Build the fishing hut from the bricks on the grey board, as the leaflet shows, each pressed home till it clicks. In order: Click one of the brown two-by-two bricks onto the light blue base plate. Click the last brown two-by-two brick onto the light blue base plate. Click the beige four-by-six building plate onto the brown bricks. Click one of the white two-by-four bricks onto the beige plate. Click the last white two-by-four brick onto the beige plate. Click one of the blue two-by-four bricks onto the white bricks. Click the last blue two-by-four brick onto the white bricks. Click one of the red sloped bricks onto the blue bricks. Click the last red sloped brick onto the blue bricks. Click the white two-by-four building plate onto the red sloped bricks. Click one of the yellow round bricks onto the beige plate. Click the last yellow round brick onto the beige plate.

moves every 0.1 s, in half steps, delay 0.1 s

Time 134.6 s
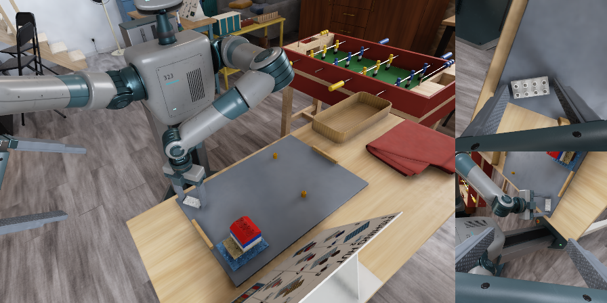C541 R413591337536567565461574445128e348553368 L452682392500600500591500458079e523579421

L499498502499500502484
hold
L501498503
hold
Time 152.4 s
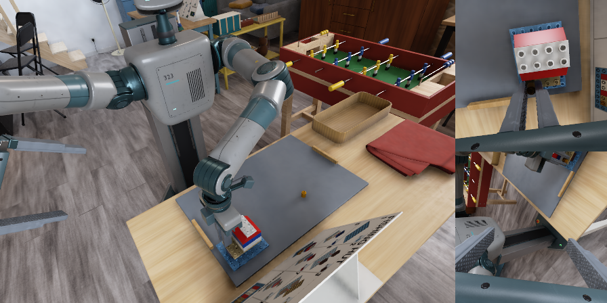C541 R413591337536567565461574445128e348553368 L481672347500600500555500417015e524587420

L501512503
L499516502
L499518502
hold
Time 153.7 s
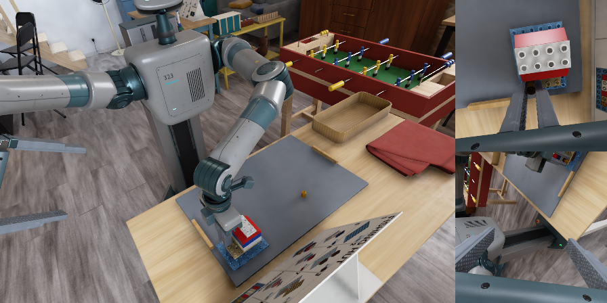C541 R413591337536567565461574445128e348553368 L481672347500600500555500417015e523588420

L499502504
hold
hold
L499496504
L499492504
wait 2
L501498503
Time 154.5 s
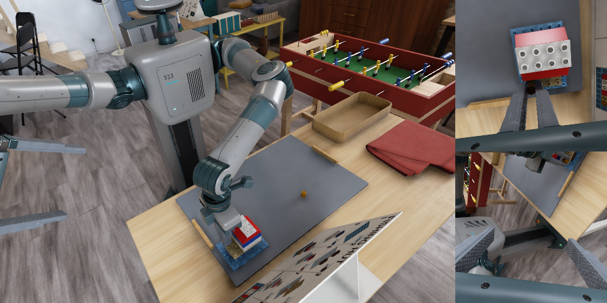C541 R413591337536567565461574445128e348553368 L481672347500600500555500417015e524588420

L501500503
L501502503
hold
hold
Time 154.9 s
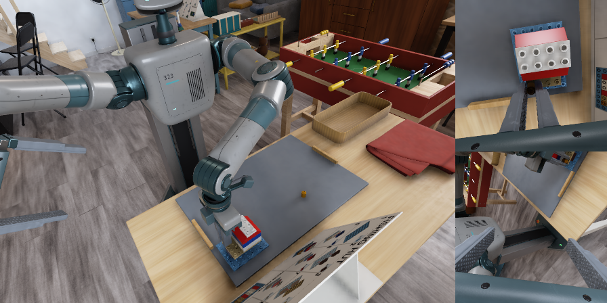C541 R413591337536567565461574445128e348553368 L481672347500600500555500417015e524588420

hold
hold
hold
hold
L501496504
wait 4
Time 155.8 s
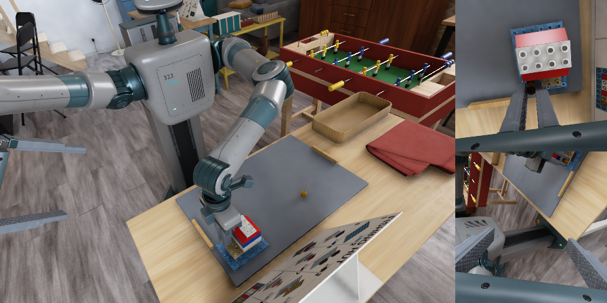C541 R413591337536567565461574445128e348553368 L481672348500600500555500417015e524588420

L501500504
L501504504
L501508504
L501510503
L501514503
L501518503
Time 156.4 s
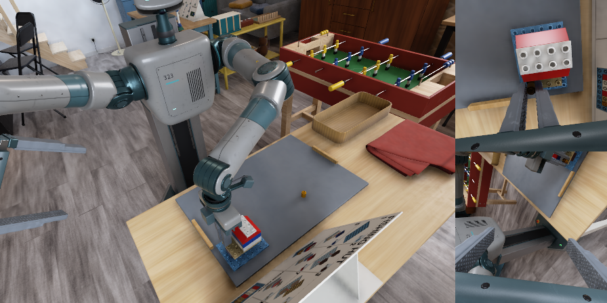C541 R413591337536567565461574445128e348553368 L481672348500600500555500417015e524588420

hold
hold
L501510503
L501504503
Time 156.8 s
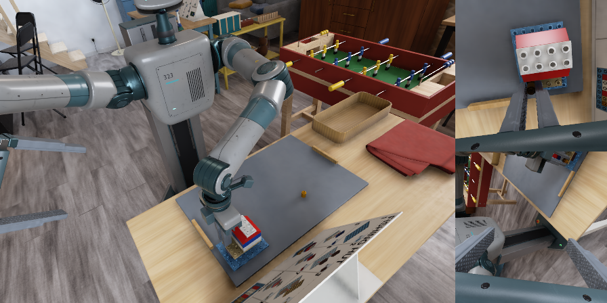C541 R413591337536567564461574445128e348553368 L481672348500600499555500417015e524588420

L501502503
hold
hold
L501496503
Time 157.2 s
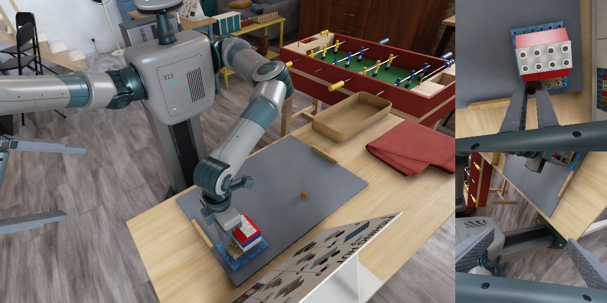C541 R413591337536567565461574445128e348553368 L481672348500600500555500417015e524588420

L499492502
hold
L499494502
L501498504
L501502504500498500500
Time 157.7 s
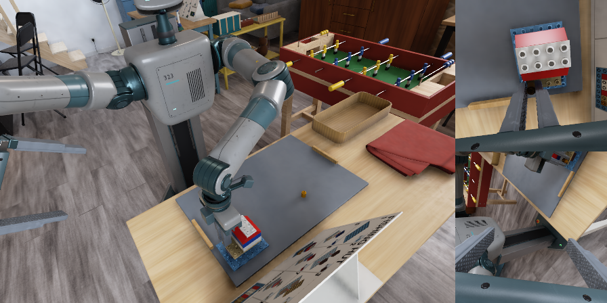C541 R413591337536567565461574445128e348553368 L481672347500600500555500417015e524588420

L501504504500492500500
L501504503500484500500
L499502502500478500500
L501500503498478499500
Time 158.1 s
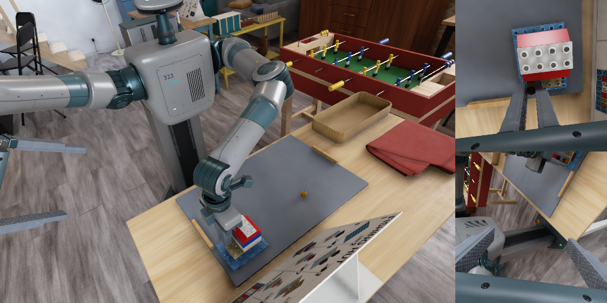C541 R413591337536567565461574445128e348553368 L481672348500600500558500419015e524588420

L501500503498490499500
L501502503500506500500
L501502503500518500500
L501500504500522500500
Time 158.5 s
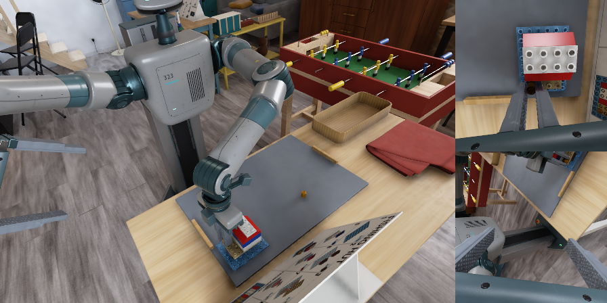C541 R413591337536567565461574445128e348553368 L481673348500600500564500423015e524588420

hold
L501498504500510500500
hold
hold
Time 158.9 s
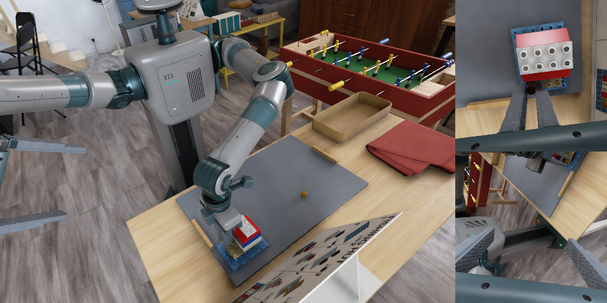C541 R413591337536567565461574445128e348553368 L481673348500600500556500417015e524588420

hold
L499502502
L499508502
L499512502
L501514503
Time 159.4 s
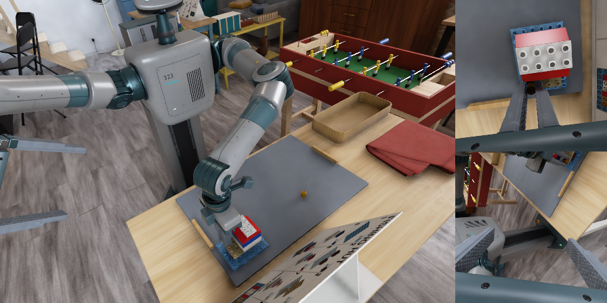C541 R413591337536567565461574445128e348553368 L481673348500600500555500417015e524588420

hold
hold
L501502503
L501496503
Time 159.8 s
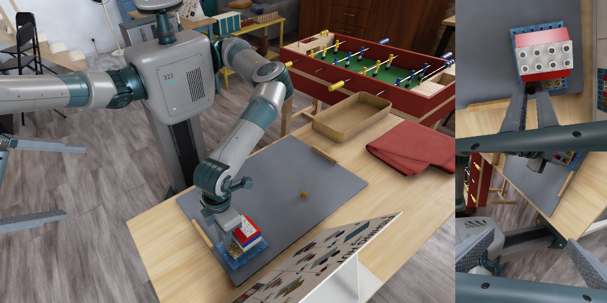C541 R413591337536567564461574445128e348553368 L481673348500600500555500417015e524589420

L499494502
hold
hold
L501494504
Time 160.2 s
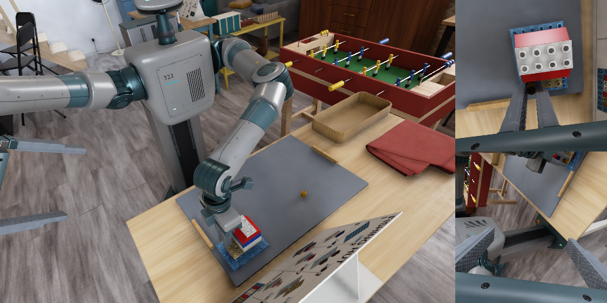C541 R413591337536567565461574445128e348553368 L481673347500600500556500417015e524589420

hold
hold
hold
L501500503
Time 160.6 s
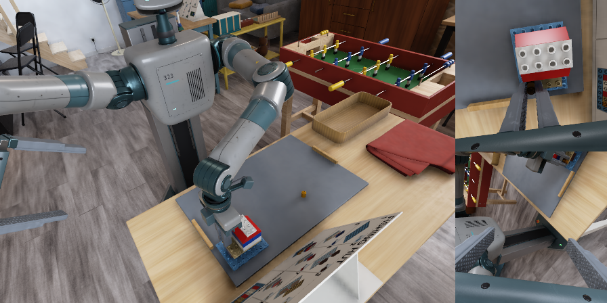C541 R413591337536567565461574445128e347553368 L481673348500600500555500417015e524588420

L501502503500500500511
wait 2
L499500504
L499494504
L499472504
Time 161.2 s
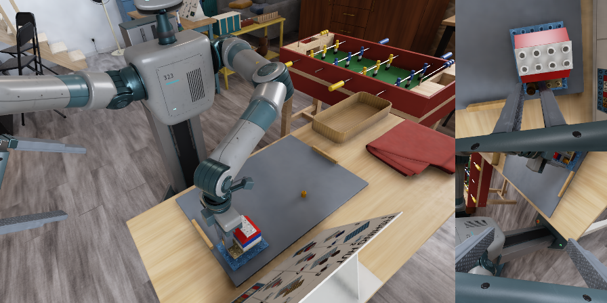C541 R413591337536567565461574445128e348553368 L481674348500600500555500417026e524589420

L501440503
L501400503
L505370506
L518360516
